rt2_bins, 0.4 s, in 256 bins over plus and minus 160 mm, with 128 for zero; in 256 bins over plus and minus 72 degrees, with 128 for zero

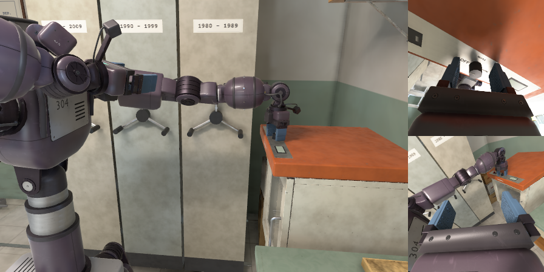R 404 -131 1329, 43 90 -7, 88 -43 -21, 94. L 808 306 1066, 0 -2 -100, 38 -93 2, 60. Camera 632 -762 1389, -10 95 -30, 99 10 0

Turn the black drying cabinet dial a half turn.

0 128 128 128 128 128 128 0 128 128 128 128 128 129 196
